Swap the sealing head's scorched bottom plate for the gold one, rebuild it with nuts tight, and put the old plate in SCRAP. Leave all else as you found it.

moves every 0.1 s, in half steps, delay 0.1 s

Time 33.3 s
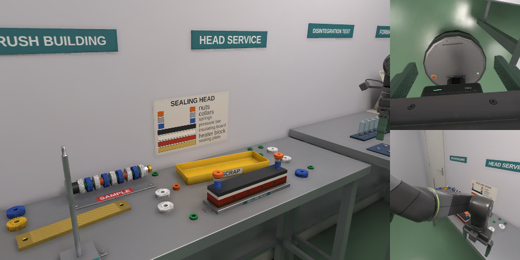C518 R658578484500600500569500572110e707470424

hold
R490492488
R473482473502502502500
R452470454504502506500
R436458436506502506500
R426450424506504506500
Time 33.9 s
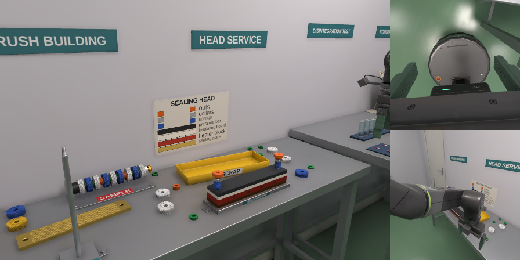C518 R648571475497600503570500571110e712469420

R419448419506504508500
R415446419506504508500
R415446419506504508500
R415446419504504508500
R415446419504504508500
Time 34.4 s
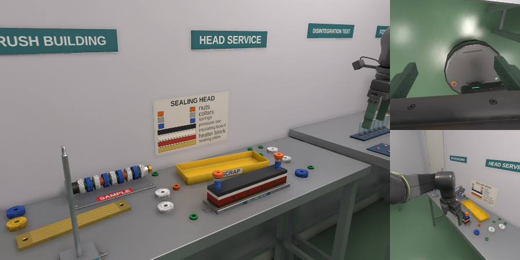C518 R625556453491599510573499568110e713469418

R415446417506504508500
R415446417506504508500
R415446419506504508500
R417446421506504506500
R417446419506504506500
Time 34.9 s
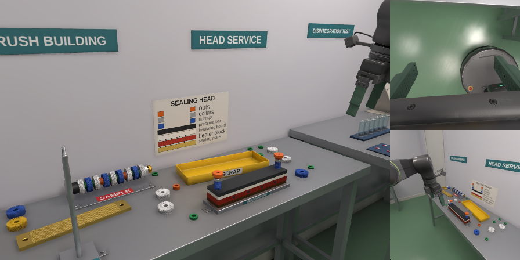C518 R601541430486597518576499565110e701470416

R417446419506504508500
R417446421506504508500
R417446421506504508500
R419448423506502508500
R426450426506502506500
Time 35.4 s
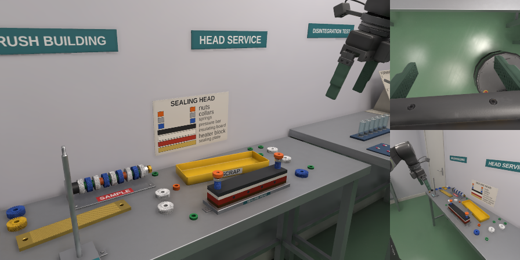C518 R578526407481595525578500562110e680475407

R438458440506502506500
R453470456504502504500
R473480477502502502500
R492492492
hold
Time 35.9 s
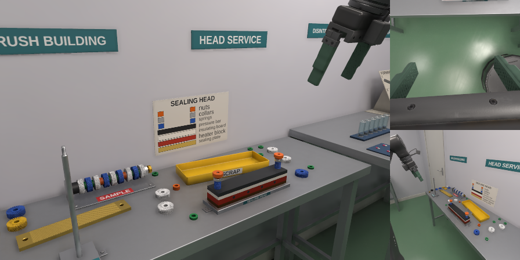C518 R566519396479593529580499560110e667482399

hold
hold
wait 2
R504498504
hold
hold
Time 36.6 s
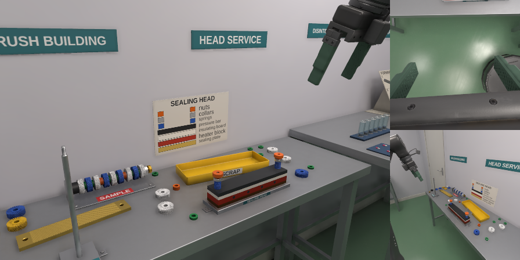C518 R567519397479593529580500561110e668482399

hold
hold
B502504499
B505511497
R498500500 B508520495
B511527493
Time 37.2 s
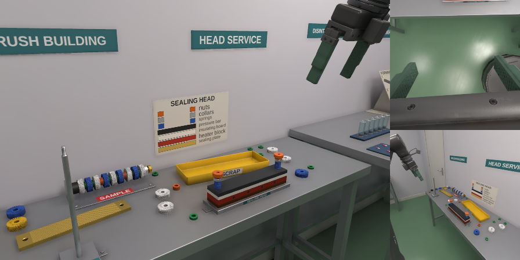C518 R564519397479593529580500560110e663482398

B514533491
B516539489
B519545487
B521550486
B523554485
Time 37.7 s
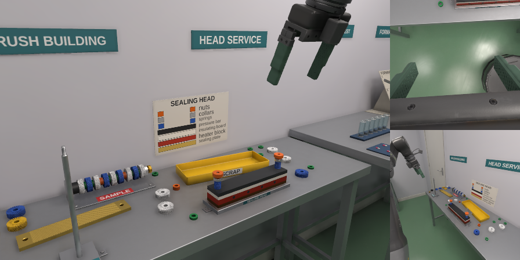C518 R542519394480593530582500557110e639482391

B524557484
B526560483
B527562483
B527563483
B527563482
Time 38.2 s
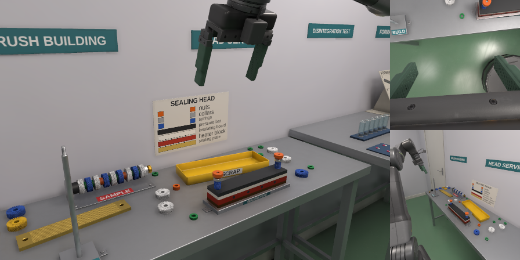C518 R508519392482593531586500551110e605482383

B527563482
B527562483
B525559484
B524555485
R506496502500500502500 B522551486
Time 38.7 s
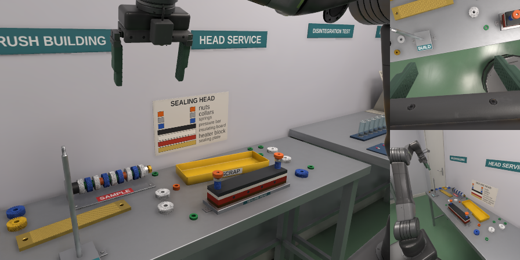C518 R473519393484593532589499546110e570482377

R504498502 B520547487
B517542488
B515535490
B512528492
B509522494
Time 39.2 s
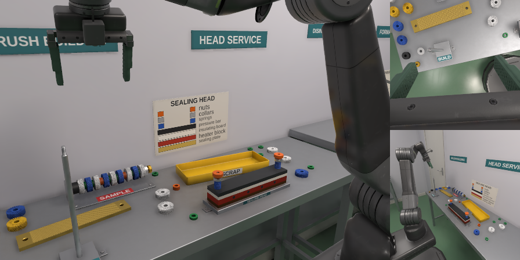C518 R449519394485593533591500542110e547481375

B506515496
B503507498
hold
hold
hold
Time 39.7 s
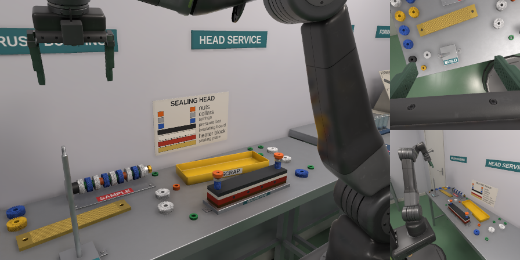C518 R444519395485593533591500541110e543481374

hold
hold
hold
R506500502500502500460
R518512513498510500460
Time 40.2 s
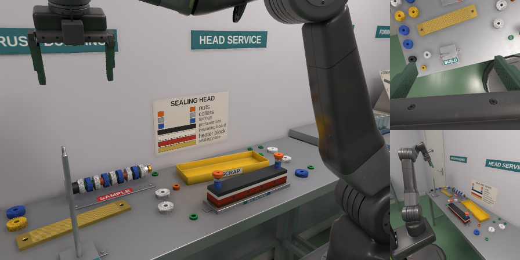C518 R444519395485593533591500540110e543481374

R535528527496518498460
R553544540494530496460
R568558550492540498472
R576566558490544498500
R580568559488546498500
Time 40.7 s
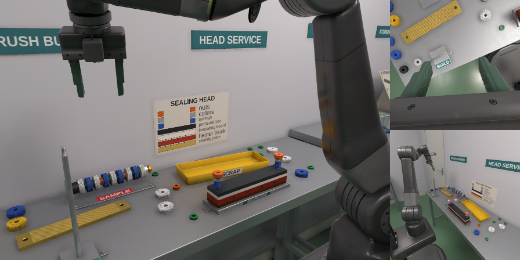C518 R457531405495595530599500515050e552477379

R580568559488548498500
R582568559490548500500
R580570559490548502500
R580568559490546502500
R578568560490546502500
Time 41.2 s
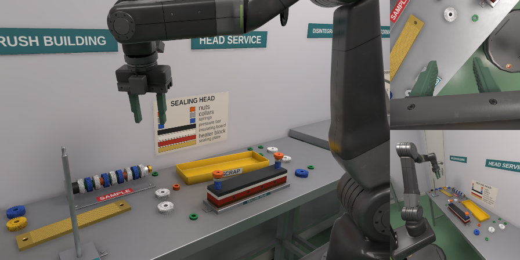C518 R479551421506598519595500469050e563473386

R578568558490548504500
R576570560492548506500
R576568560492548506500
R576568560492546506500
R574568560494546508500
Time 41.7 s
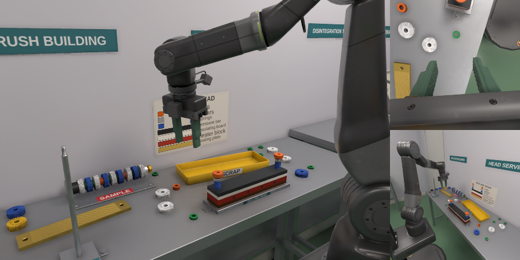C518 R500570438507600506571499430050e568473392

R572564556494544508500
R564558550496540508500
R549546540498532506500
R535532527498522504500
R518514513500512502500
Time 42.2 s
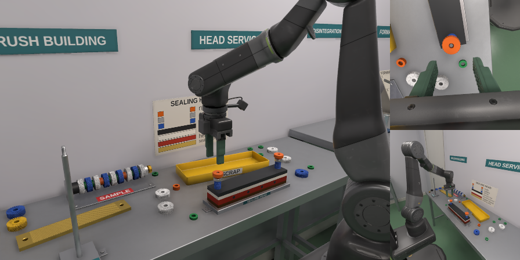C518 R517586451501600500541499409050e568473398

hold
R502498500
hold
R500504500500500500496
R500520498
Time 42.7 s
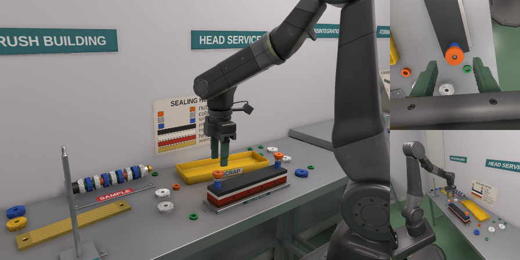C518 R518588452501600500538500407050e568473398

R500538498
R500544500
R498540500
R500528500
R500514500
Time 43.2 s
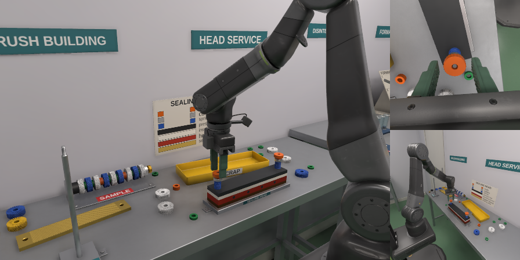C518 R518598452501600500538500407046e562476402

hold
R502500498
R502498498500500502476
hold
hold
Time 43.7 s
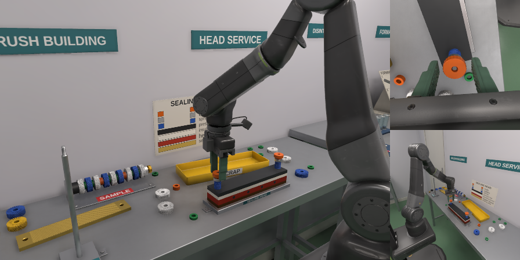C518 R518599452500600500538500407044e562476402

hold
hold
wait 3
R502500500500454498500
R502500500500406498500
R502500498500392500500
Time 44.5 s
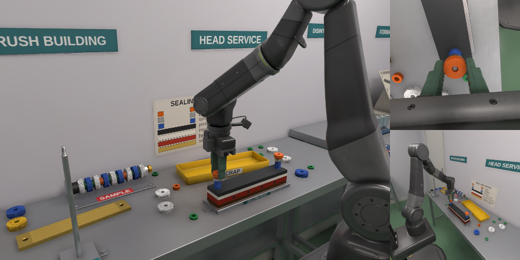C518 R518599452500600500559500420030e562476402

R502500498498392500500
R502500498498392498500
R502500498500398500500
R502500498500438500500
R504500498500480498500
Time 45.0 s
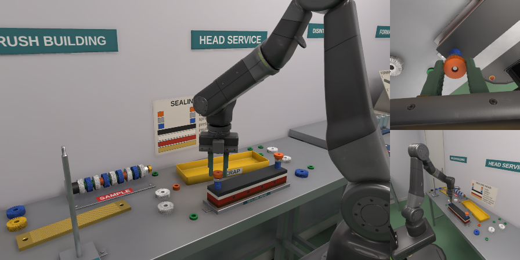C518 R517599452500600500600500503030e562476403

hold
hold
R502498500500500500500
hold
hold
hold
R502498498500500500514
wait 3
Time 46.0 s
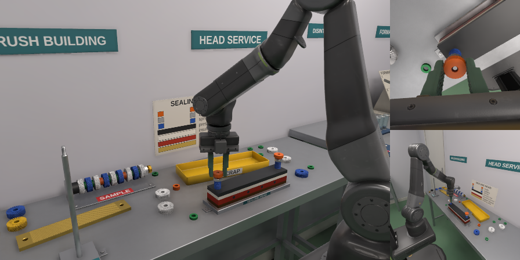C518 R517599452500600500600500508030e562476402

hold
hold
R506500494
R519500477
R533500467
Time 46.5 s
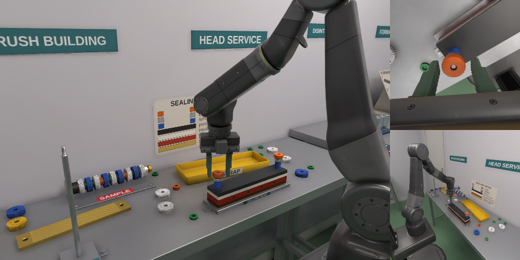C518 R519599450500600500600500508044e563475401

R541498477
R552498494
R547498521500502498500
R529498535
R510498548
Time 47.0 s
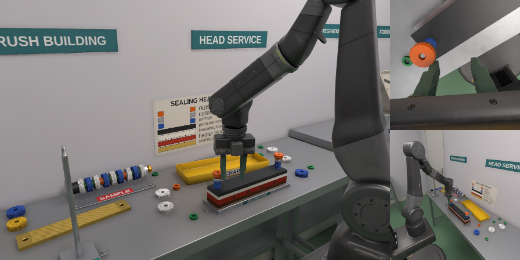C518 R529599450500600499600500508044e569473400

R494500548
R479500539
R467500525
R454500507
R457500483
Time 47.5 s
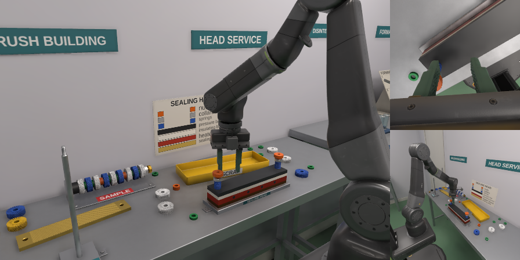C518 R524598459501600500600499507044e563476405

R475500463
R494500446
R512500444
R525500457
R539500475
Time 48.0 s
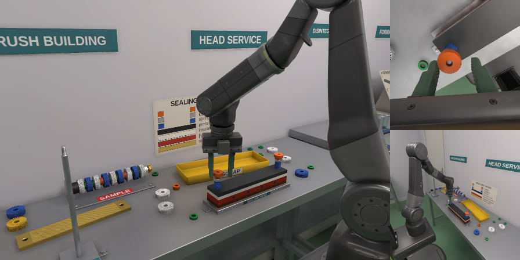C518 R520598448499600501600501507046e565474399

R550500494
R547500521
R529500535
R510500548
R494500548
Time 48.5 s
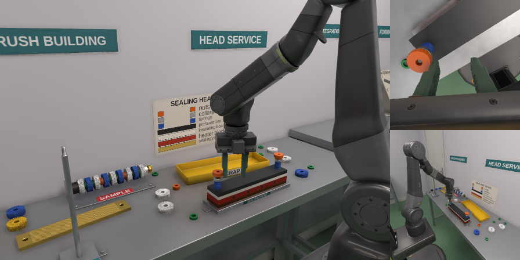C518 R529598453500600499600500508044e568474401

R479500539
R465500525
R454500505
R457500481
R475500461
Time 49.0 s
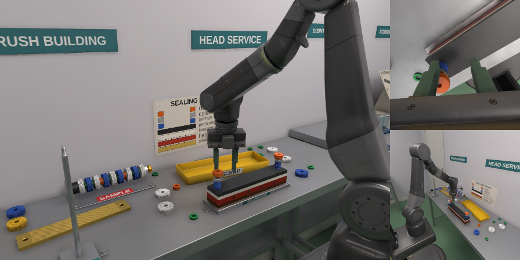C518 R521598459500600501600500507044e563476405

R494500448
R512500446
R525500457
R539500475
R550498494
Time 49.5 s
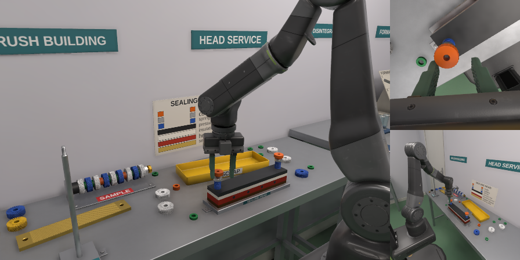C518 R522598447500600500600500508045e567474398

R547500519
R529500535
R512500548
R494500550
R479500539
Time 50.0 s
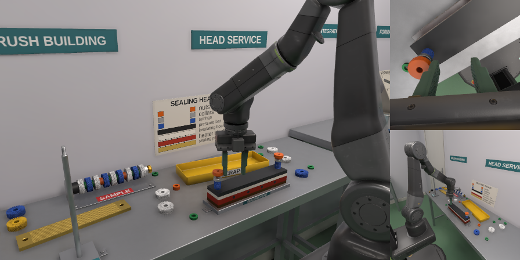C518 R529598455501600499600500508043e568474402

R467498525
R454500505
R457500481
R469500461
R481500457500500500477
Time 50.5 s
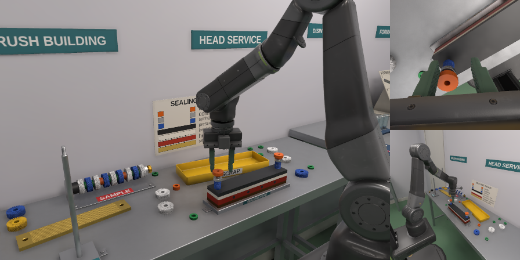C518 R519598455501600500600499507044e562476403

R493498474
hold
hold
R502500500
hold
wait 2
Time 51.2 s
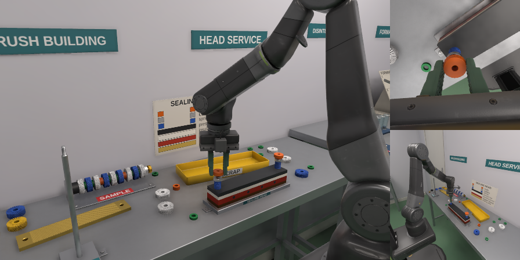C518 R518597452500600500600500507030e562475402

R502500500500454500500
R502498500498406500500
R502498500498392500500
R502498500500400500500
R502498500500438500500
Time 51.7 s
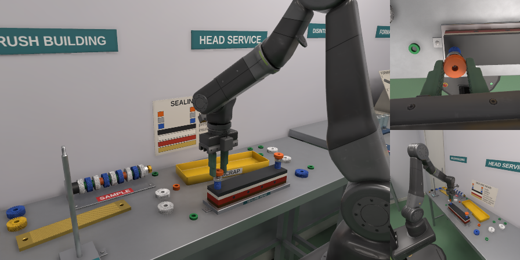C518 R518597452500600500569500573030e563475402

hold
R502498500
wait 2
R502500500
R502502500
hold
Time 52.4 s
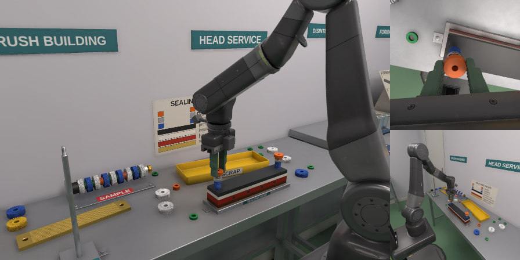C518 R518597452500600499562500578030e562475402

hold
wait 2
R502500500500454500500
R502500500500406500500
R502500500500392500500
R502498500500392500500
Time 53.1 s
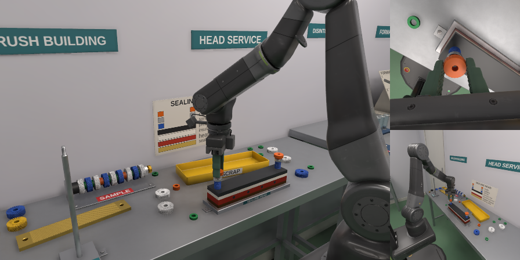C518 R518597452501600500511500599030e562475402

R502498500500392500500
R502498498500392500500
R502498498500392500500
R502498500500392500500
R502498500498392500500
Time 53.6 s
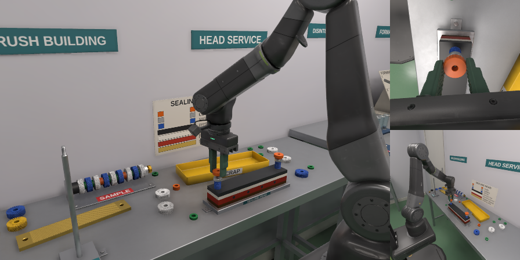C518 R518597452500600500420500560030e563475402

R502498498498392500500
R502498498500392500500
R504498498500398500500
R504498500500438500500
R504498500500480500500
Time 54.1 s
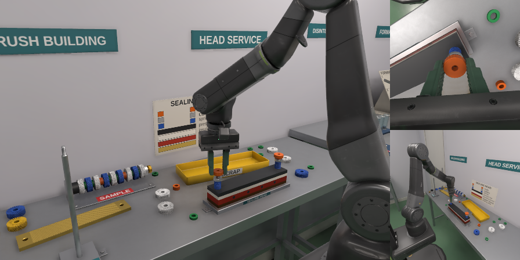C518 R517597452500600500403500476030e563475402

hold
hold
R502478498500510500500
R498458496500522500500
R483462485500528500500
